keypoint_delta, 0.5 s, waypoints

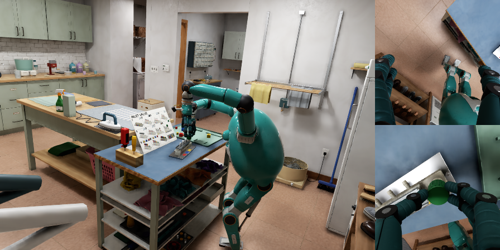R 60 669 1905, -4 100 5, 77 0 64, 26, tips 0 -22 145, 12 19 146, -12 23 146. L 19 441 1337, 0 100 1, -19 -1 98, 126, tips 0 75 145, 12 -74 147, -12 -74 147. Base. Camera 1597, 2 29 96, 100 -7 0

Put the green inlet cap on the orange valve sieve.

R500508500511500509489500491t500520493i500486495m500483494 L500500499501500501499501500
